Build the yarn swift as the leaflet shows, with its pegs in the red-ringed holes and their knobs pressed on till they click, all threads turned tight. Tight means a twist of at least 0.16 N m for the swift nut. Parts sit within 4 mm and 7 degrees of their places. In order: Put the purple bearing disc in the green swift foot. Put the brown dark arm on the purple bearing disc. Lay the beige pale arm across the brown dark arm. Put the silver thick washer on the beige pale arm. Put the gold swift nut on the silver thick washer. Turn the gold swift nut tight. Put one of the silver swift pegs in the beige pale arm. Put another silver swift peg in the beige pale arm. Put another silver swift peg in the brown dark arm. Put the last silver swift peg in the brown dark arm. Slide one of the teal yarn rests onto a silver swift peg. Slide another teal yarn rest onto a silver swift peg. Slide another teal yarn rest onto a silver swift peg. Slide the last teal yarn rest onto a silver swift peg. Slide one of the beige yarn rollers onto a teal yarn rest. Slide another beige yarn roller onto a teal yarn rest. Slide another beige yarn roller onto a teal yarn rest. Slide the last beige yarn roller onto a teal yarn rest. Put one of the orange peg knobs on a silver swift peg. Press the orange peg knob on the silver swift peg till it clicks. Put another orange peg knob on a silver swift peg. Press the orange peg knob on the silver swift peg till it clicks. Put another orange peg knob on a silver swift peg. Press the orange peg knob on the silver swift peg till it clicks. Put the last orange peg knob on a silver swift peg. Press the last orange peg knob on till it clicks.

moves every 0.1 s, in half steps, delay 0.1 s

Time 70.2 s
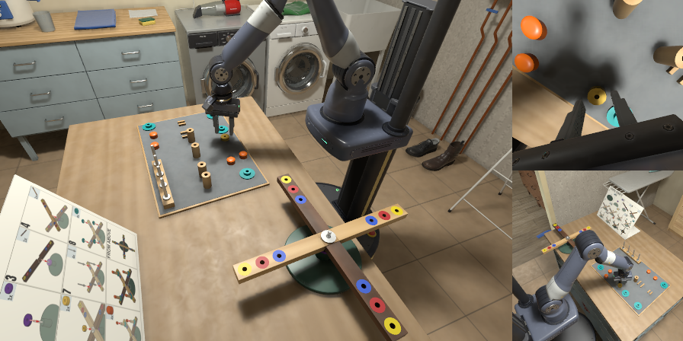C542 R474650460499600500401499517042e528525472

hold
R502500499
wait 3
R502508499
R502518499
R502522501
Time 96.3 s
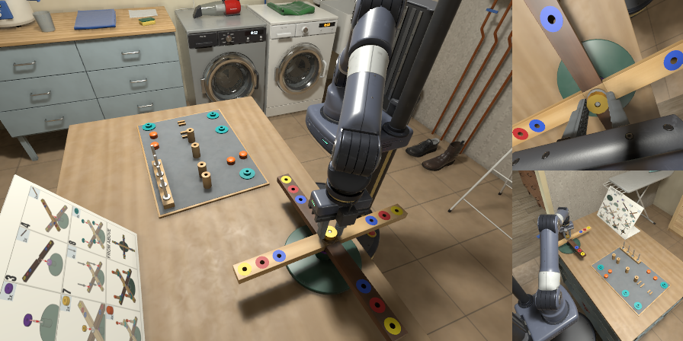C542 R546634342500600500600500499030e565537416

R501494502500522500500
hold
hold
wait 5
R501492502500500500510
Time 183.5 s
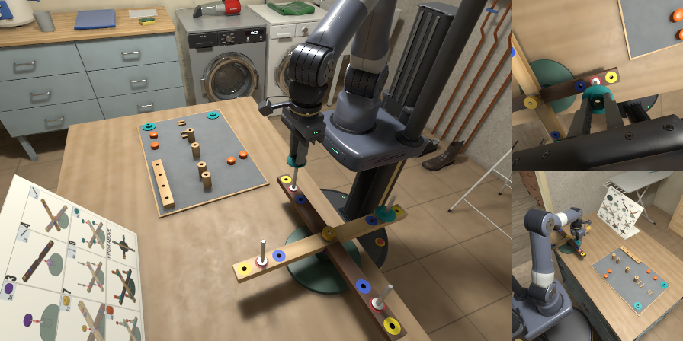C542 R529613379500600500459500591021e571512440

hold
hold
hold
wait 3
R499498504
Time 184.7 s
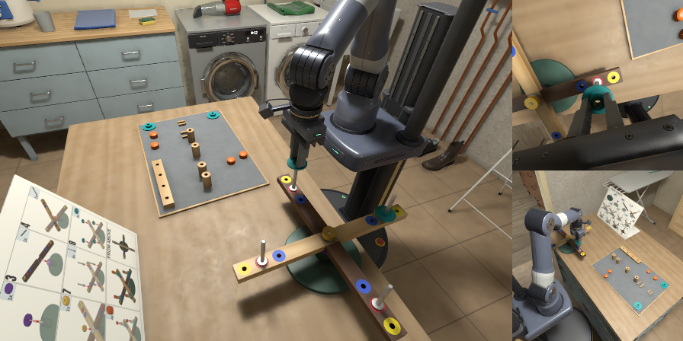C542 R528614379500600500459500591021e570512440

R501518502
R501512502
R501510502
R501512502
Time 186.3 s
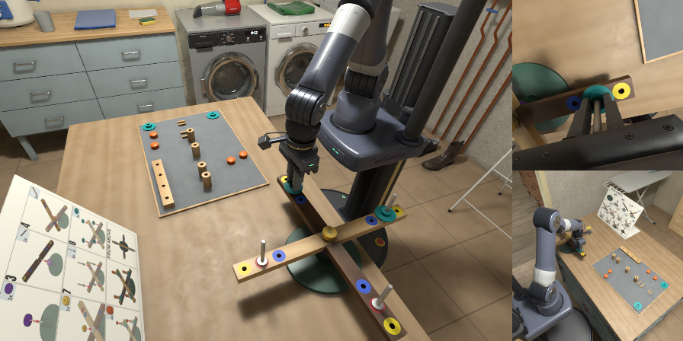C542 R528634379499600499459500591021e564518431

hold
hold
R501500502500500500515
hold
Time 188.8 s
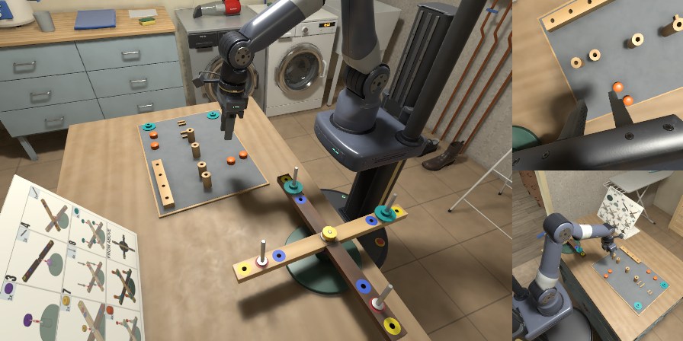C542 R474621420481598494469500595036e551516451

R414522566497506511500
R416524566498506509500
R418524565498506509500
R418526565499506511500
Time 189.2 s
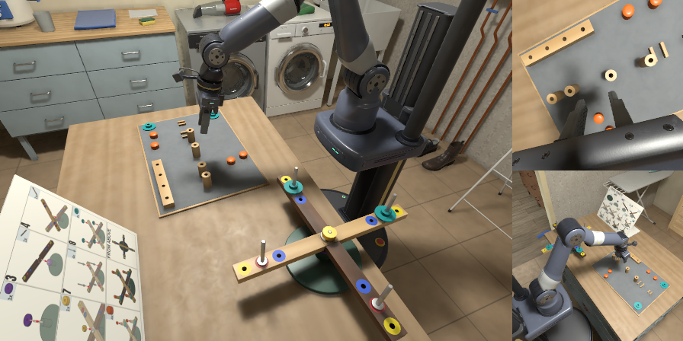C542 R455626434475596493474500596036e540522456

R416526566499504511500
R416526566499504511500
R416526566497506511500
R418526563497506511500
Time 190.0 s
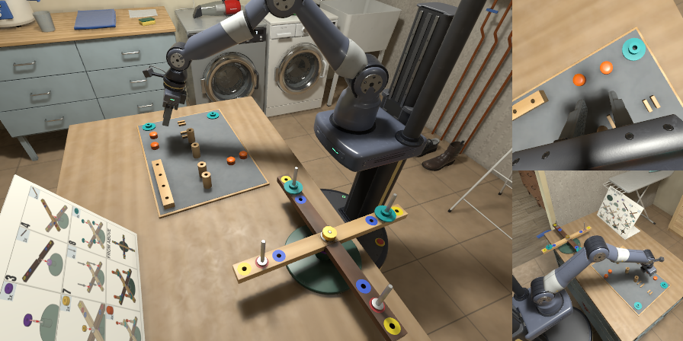C542 R419639461464593493481500598036e516544468

R420532565501504502500
R427530559501506502500
R434530555501506502500
R451524542
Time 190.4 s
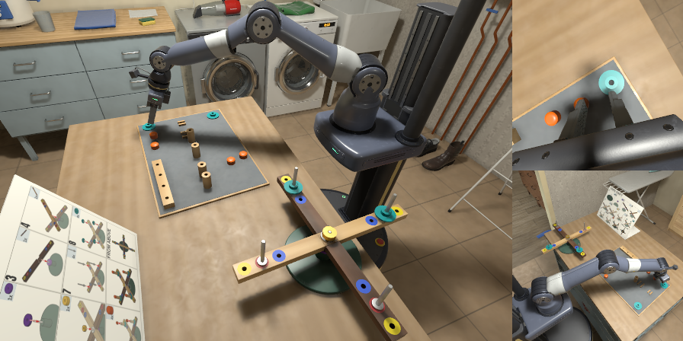C542 R401647475463593494485500599036e505565474

R469520525
R486510510
hold
R500498500
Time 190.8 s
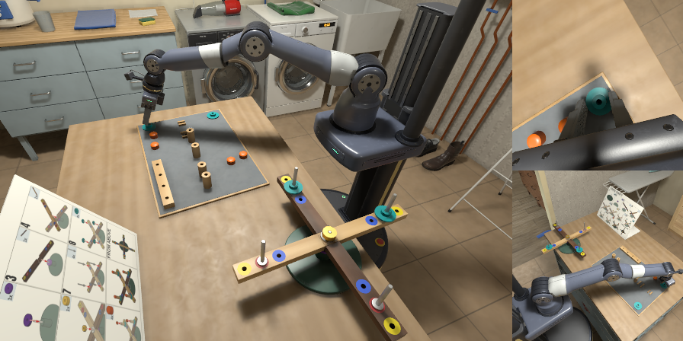C542 R398649477463593494485500599036e502574476

hold
hold
hold
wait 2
R504498499
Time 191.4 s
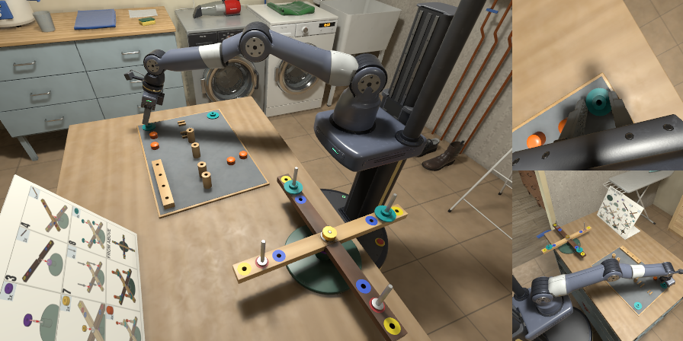C542 R398649477463593494485500599036e502574476

hold
R503496497
hold
R502498499
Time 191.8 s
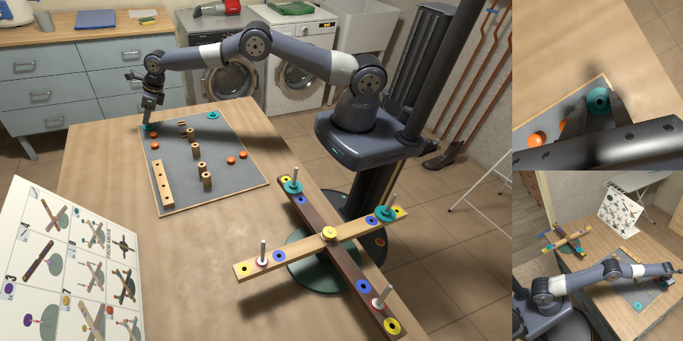C542 R399649477463593494485500599036e503573475

hold
R502502501
R502510501
R502518501
R502520499
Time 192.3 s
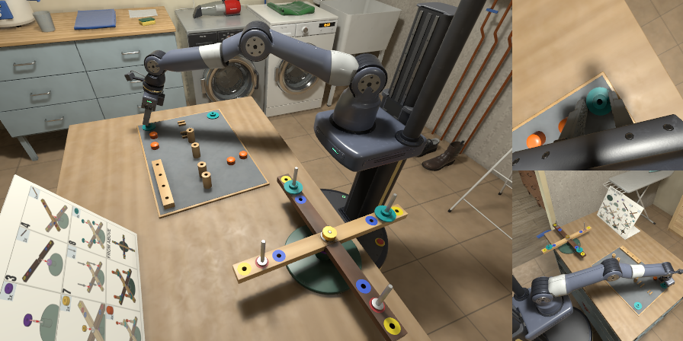C542 R399651477463593494485500599036e502574476

R502514499
R502508499
hold
hold
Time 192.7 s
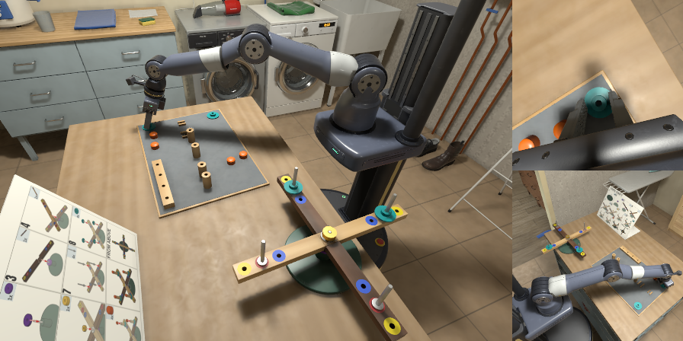C542 R399654477463593494485500599036e502576476

R502498501500500500464
hold
hold
hold
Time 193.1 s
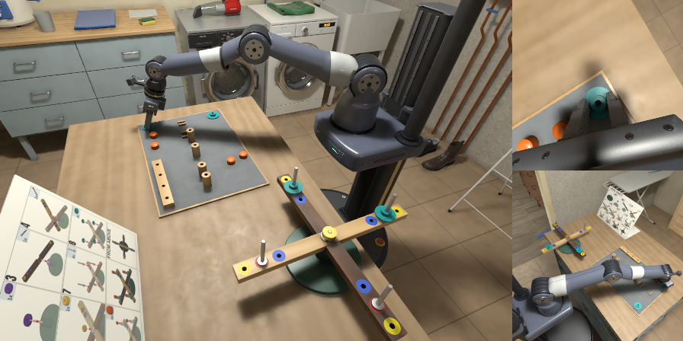C542 R399654477463593494485500599023e502576476

hold
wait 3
R502482499
R505464497
R523450477
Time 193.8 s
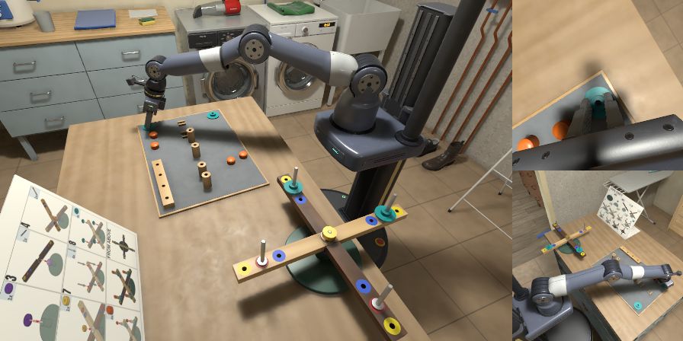C542 R399652477463593494485500599022e503573475

R543446458500498500500
R559444443500496500500
R567448434500496500500
R570452430500496500500
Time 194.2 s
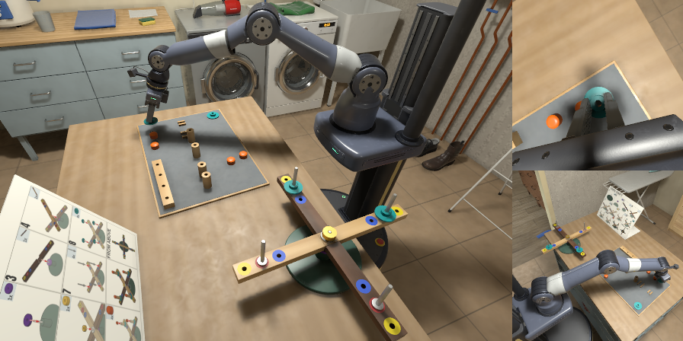C542 R408641467462592494483500599022e511552470

R574454427
R574456429499496498500
R572458429499496498500
R570460430499496498500
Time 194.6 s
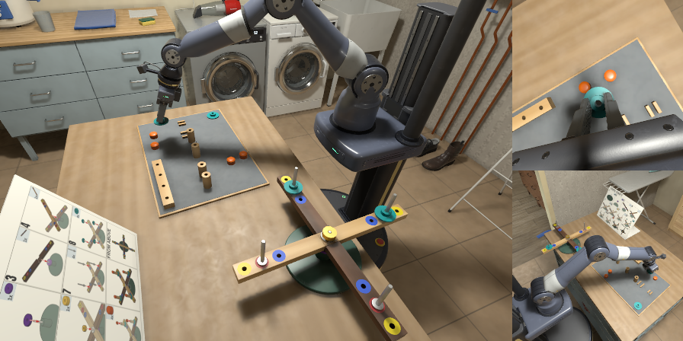C542 R426630449463593493480500598022e523536462

R570462430500496500500
R574462429500496500500
R574462429
R572464429499496498500
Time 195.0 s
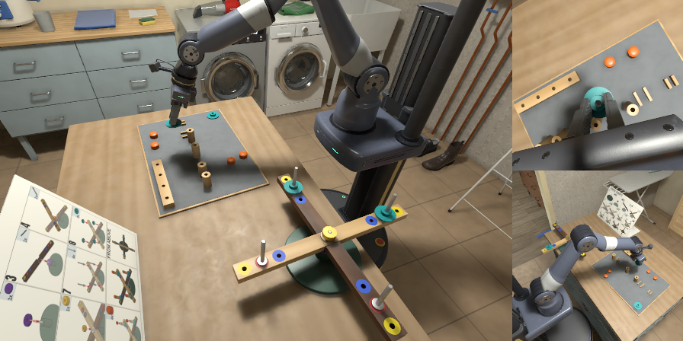C542 R442621434463592492478500598022e536525456

R572464429
R572464429500496500500
R572466427500496500500
R574468427500496500500
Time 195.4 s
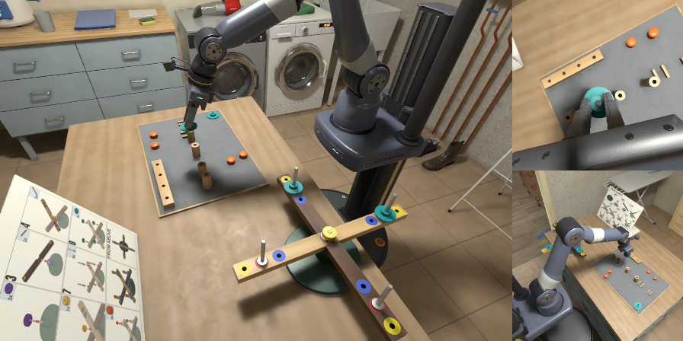C542 R456615420463592491475500597022e548518452

R572468427500496500500
R569472432
R563480440499496498500
R548488454
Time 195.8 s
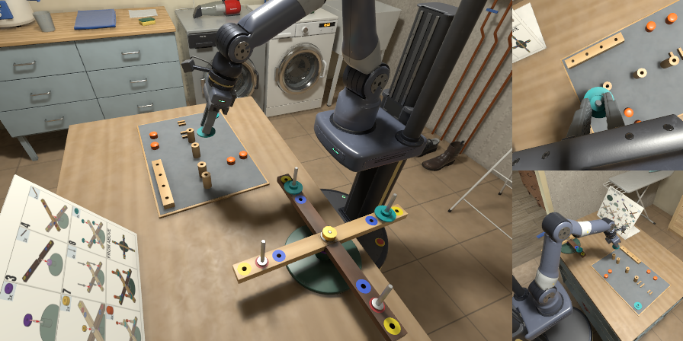C542 R472609404463593490473499596022e558514449

R530496471
R515500486
hold
hold
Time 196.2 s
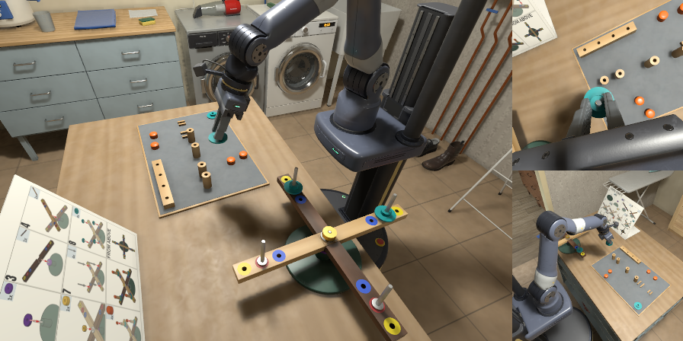C542 R477608398464593490472500596022e560513448

hold
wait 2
R499500504
hold
hold
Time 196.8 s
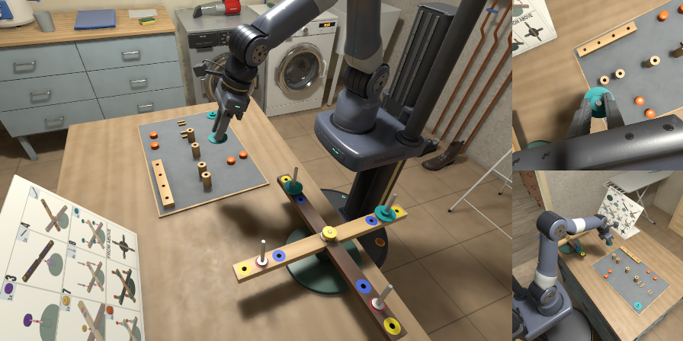C542 R477608398464593490472500596022e559513448

hold
B500504500
B501516499
R502498499 B503531499
B503539499
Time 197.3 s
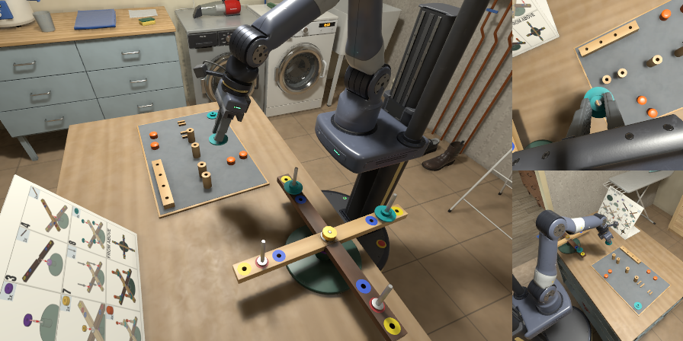C542 R479608393464593489472500596022e561513441

B503537498
B502524499
R500498506498500501500
hold
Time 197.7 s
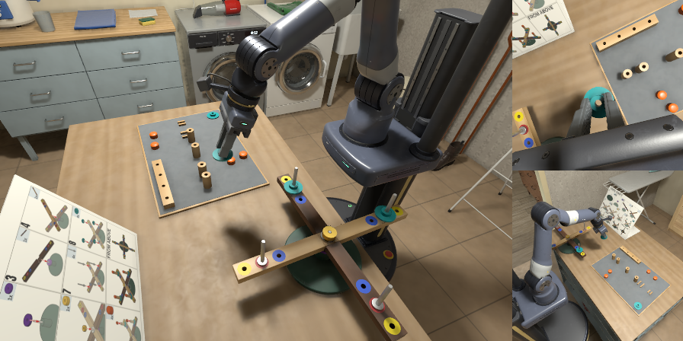C542 R482608381464593490472500596022e564513431

hold
hold
hold
hold
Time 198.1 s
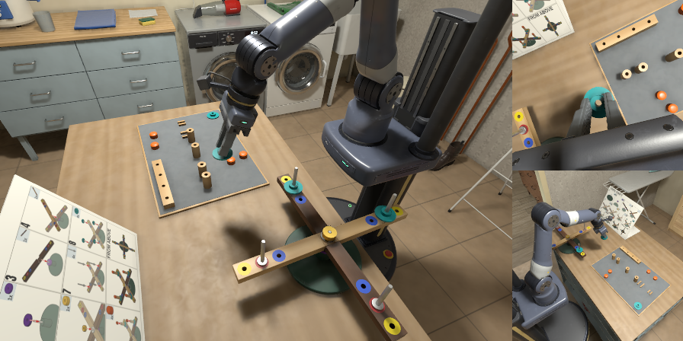C542 R482608382464593489472500596022e564513431

hold
R506484498
R514470490
R535470468
R556480446500498500500
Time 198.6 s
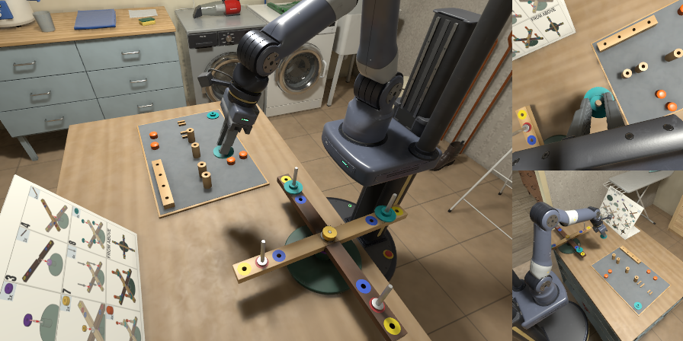C542 R484604380464593489472500596022e567512431

R570488430500496500500
R577494426500496500500
R579498423500496500500
R577500424499494498500
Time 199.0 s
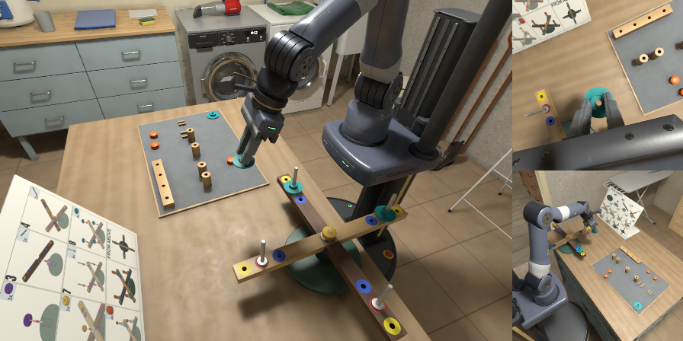C542 R502602362464592489469500595022e573511427

R577504426
R579506423498496501500
R579506423498496501500
R577506424500496500500
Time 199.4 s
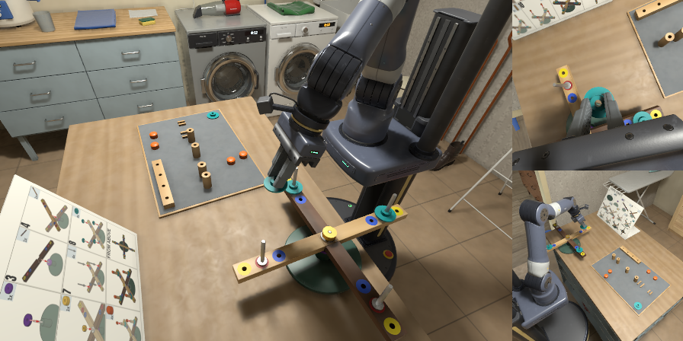C542 R520603345464592487466500594022e577513420

R576508426499496498500
R579508423499494498500
R579510423
R577512426498496501500
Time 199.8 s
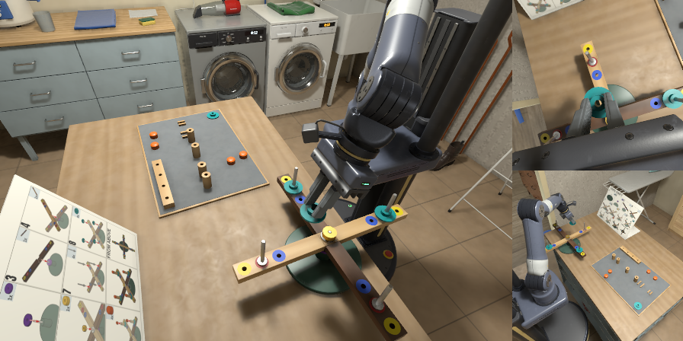C542 R535605330465593487463500593022e581517410

R577514424498496501500
R575514424498496501500
R570514430499496498500
R566516437499496498500
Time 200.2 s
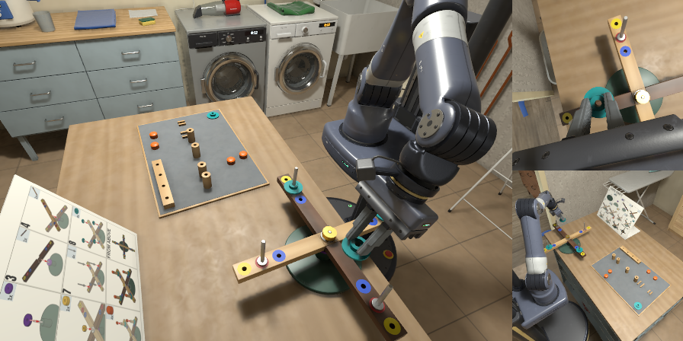C542 R554609311466593485461500592022e586523398

R548516454
R530514471498498501500
R513510488
R504504499
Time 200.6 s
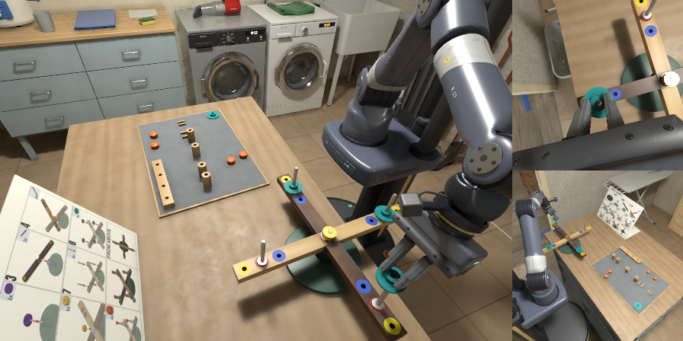C542 R562612303466593484459501591022e589528392

hold
hold
hold
R499508502
R499516502
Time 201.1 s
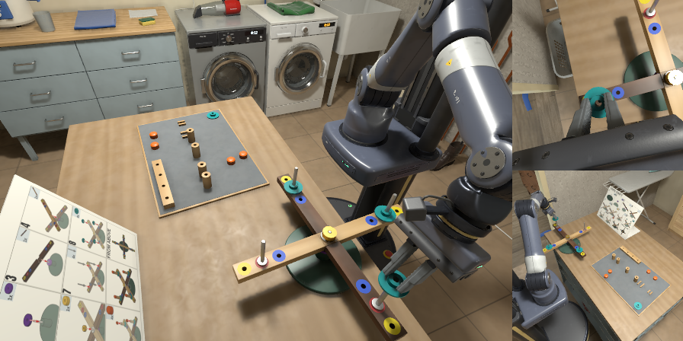C542 R562613303466593484459501591022e589528392

R499516502
R501510502
R501508502
R501510502
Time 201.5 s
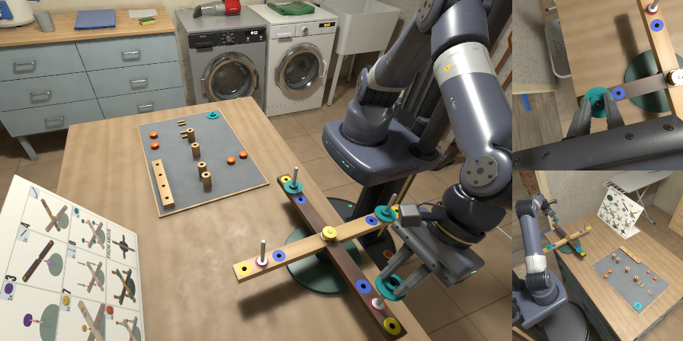C542 R562616303466593484459501591022e589529391

R501518502
R501528502
R501532502
R499534504
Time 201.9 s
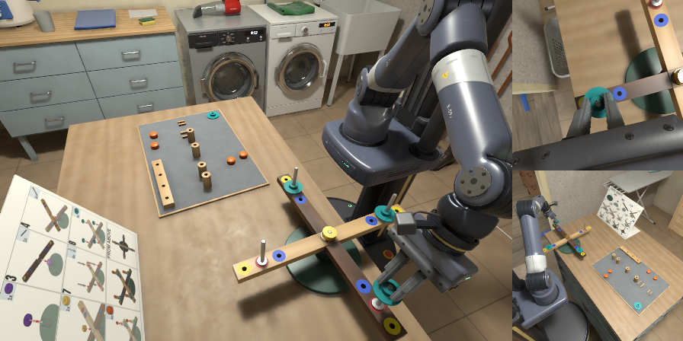C542 R562623303466593484459501591022e589531389

R499532502
R501532502
R501532502
R501530502
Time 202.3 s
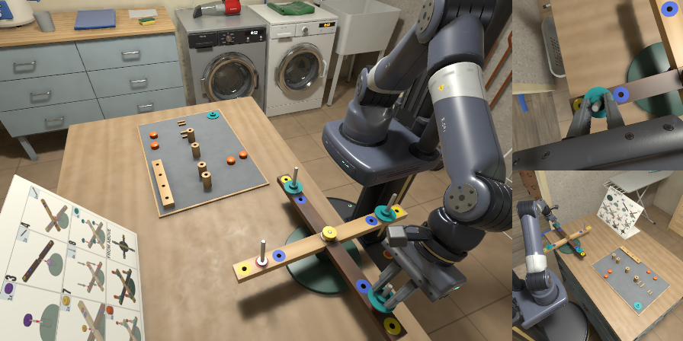C542 R562630304466593484459501591022e588533387

R499520502
R501512502
R501504502
R501502502
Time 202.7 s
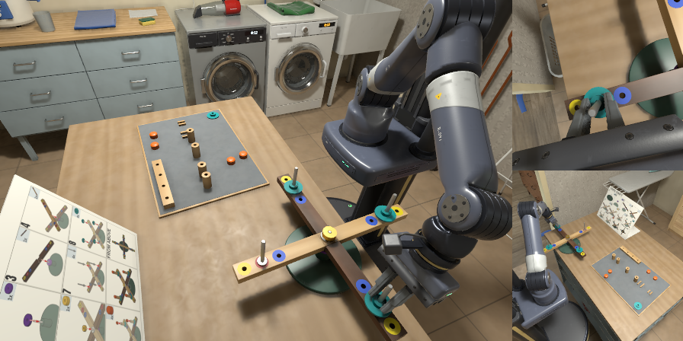C542 R562633304466593484459501591022e588534385

hold
hold
hold
R501498502500500500514
hold
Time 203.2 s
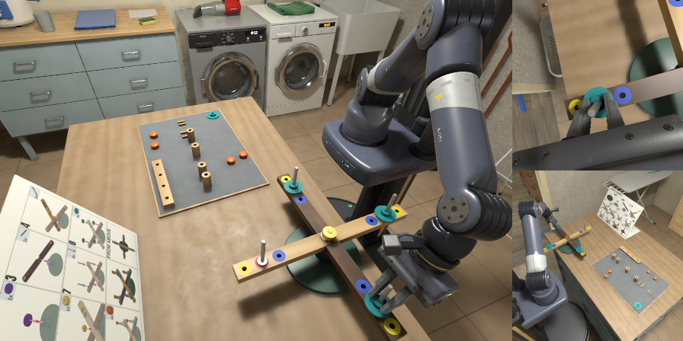C542 R562633304466593484459501591022e588535385

hold
hold
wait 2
R499480502
R499458502
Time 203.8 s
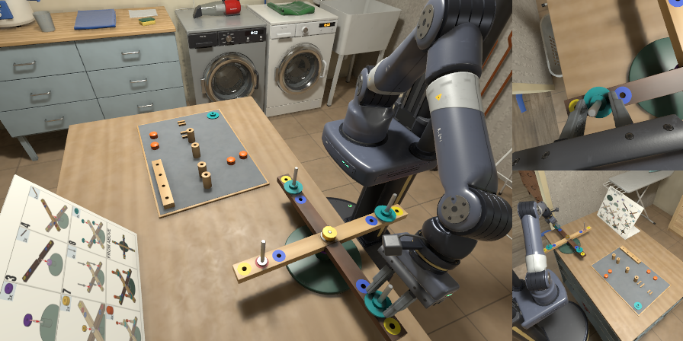C542 R562632303466593484459501591036e588534386

R501430502
R500412506
R490408523
R477416545
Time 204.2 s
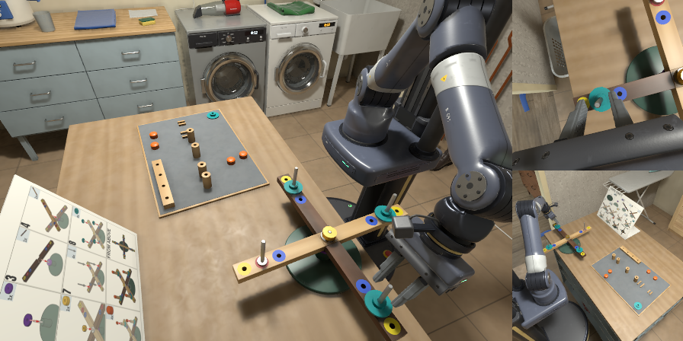C542 R561615305466593484459501591036e589527393

R465444571502498499500
R454468591
R450486598500498500500
R448492601
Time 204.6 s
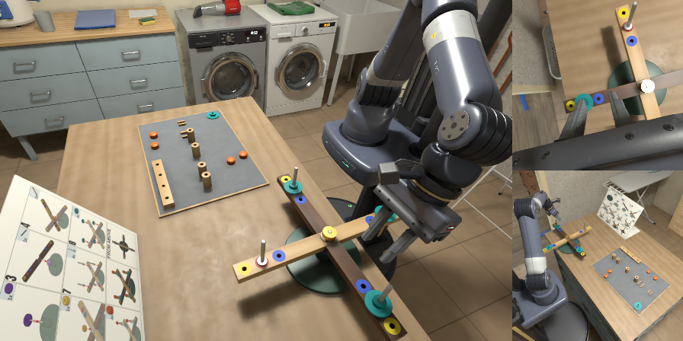C542 R552606320466593484458501591036e586517409

R448498601500498500500
R448502601
R450506600501498498500
R452508600503498495500
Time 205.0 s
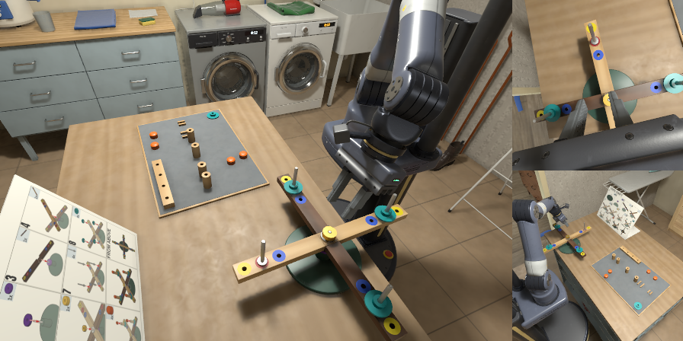C542 R540607345467593483456501590036e585510424

R450508600505498495500
R450510600505498495500
R452512598503500495500
R452514600503500495500
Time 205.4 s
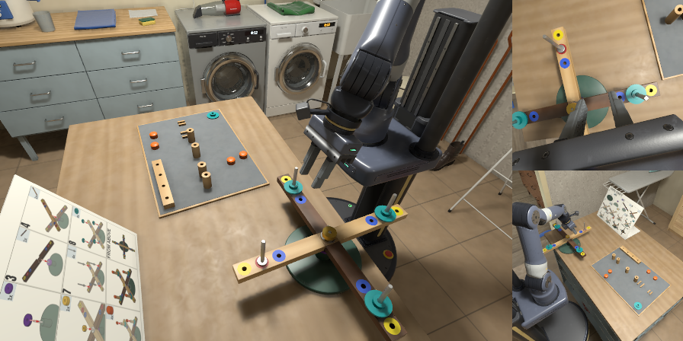C542 R528609366471595485455501589036e584508435

R452514600505498495500
R450516600504498493500
R452516598502498493500
R452516598503498495500
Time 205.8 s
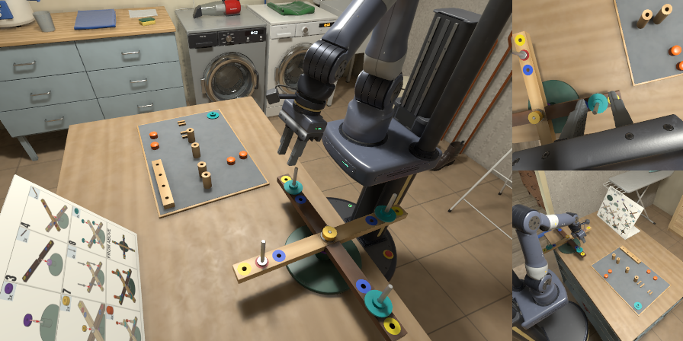C542 R518612385476596486454501589036e583507441

R452518600505498495500
R452518598505498495500
R450520598505498495500
R451520596505498495500
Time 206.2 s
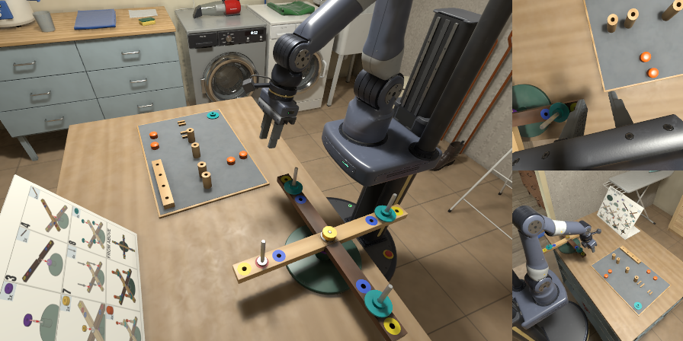C542 R507616407480597488453501588036e578507444

R452522598505498495500
R450522598505498495500
R450522598505498495500
R450522598505498495500
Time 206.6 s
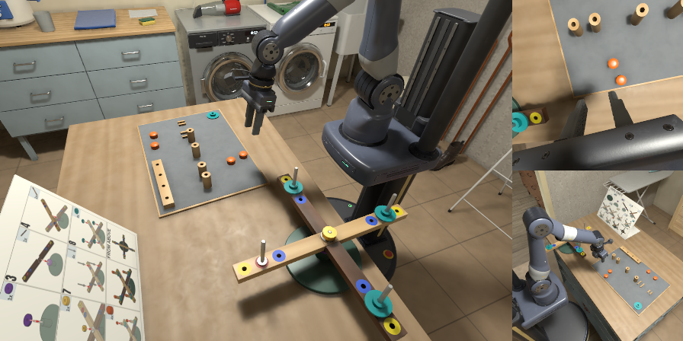C542 R496621428485598491451501587036e568510447

R451524596505498495500
R449526596505500495500
R451526596505500495500
R451526596505498497500
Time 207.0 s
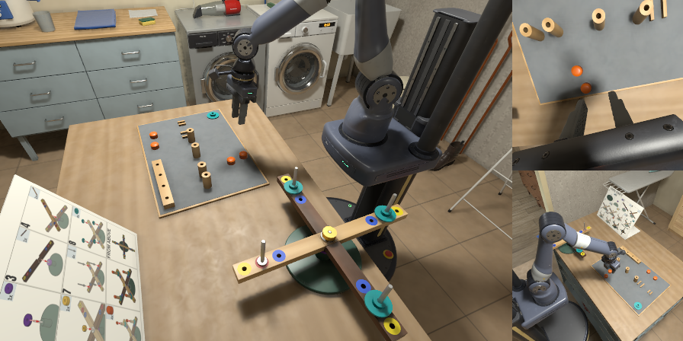C542 R483628452490599494450500587036e555515454

R452528593505498497500
R452528593505498495500
R453530595505498495500
R451532596505498495500
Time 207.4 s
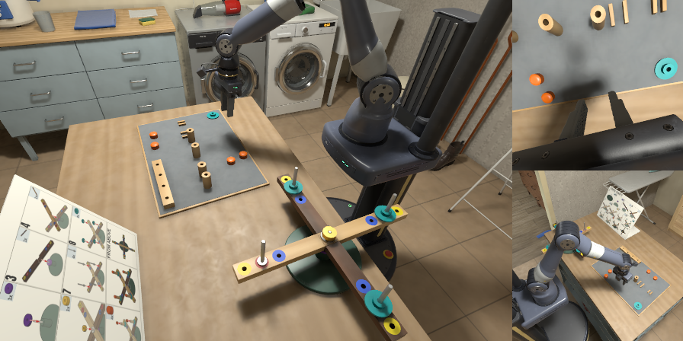C542 R473634473494600497449500586036e542523463

R453536595505498495500
R454538593503498495500
R458540584503498497500
R462542576505498497500
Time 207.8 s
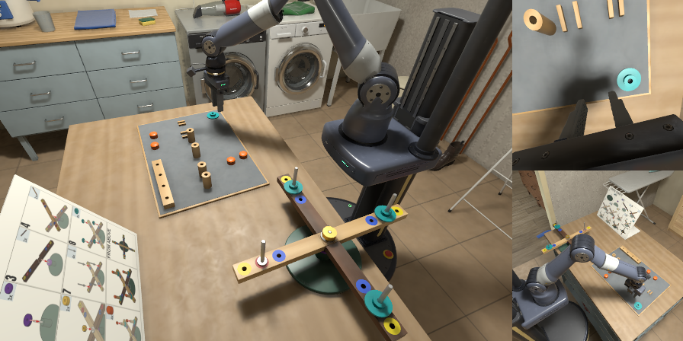C542 R463641491498600499448500585036e530536473

R475538552
R485532529
R495518512
R501508502
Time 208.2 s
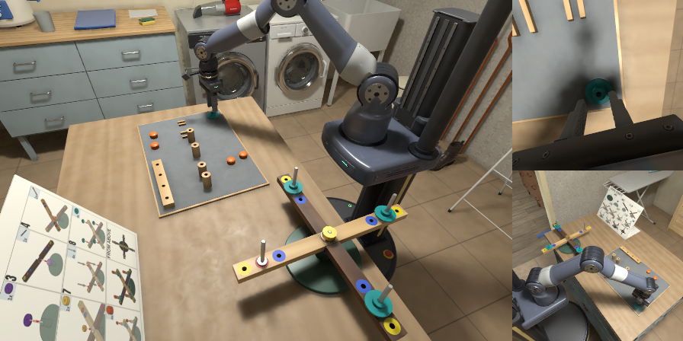C542 R458650501500600500447499585036e525544478

hold
hold
hold
hold
hold
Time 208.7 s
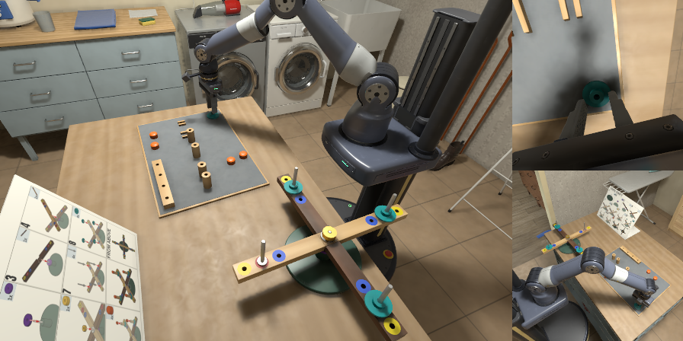C542 R458650501499600501447499585036e525544477

R501498498
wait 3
R504506499
R504514499
R502518499
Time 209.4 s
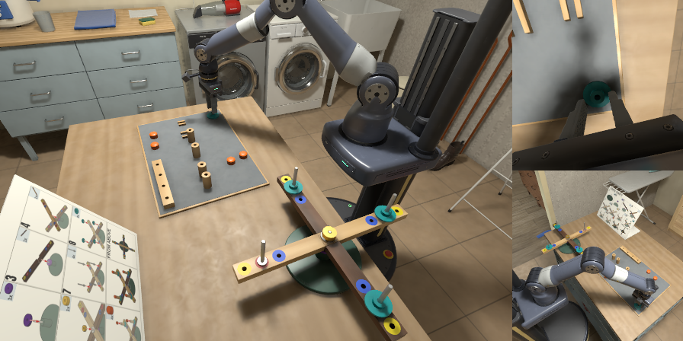C542 R458652500499600501447499585036e525544477

R502518499
R501514498
R502508499
hold
